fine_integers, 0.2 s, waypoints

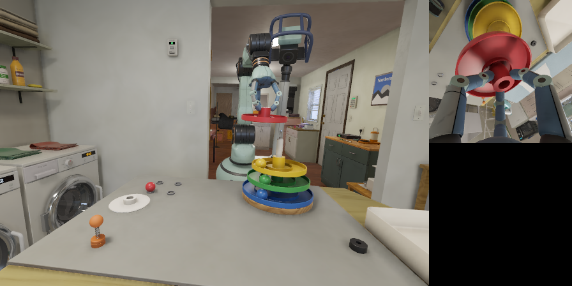R 411 47 332, 33 9 -94, 90 27 34, 35, tips 0 -22 146, 23 14 146, -25 13 147. Base. Camera 1110 -45 321, -98 -11 -17, -12 99 2
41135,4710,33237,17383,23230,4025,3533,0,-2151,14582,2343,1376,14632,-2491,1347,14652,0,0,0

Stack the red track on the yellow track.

41686,9142,32642,17722,22829,4120,2063,0,-1506,14383,1297,957,14255,-1277,764,14243,-2,1,0
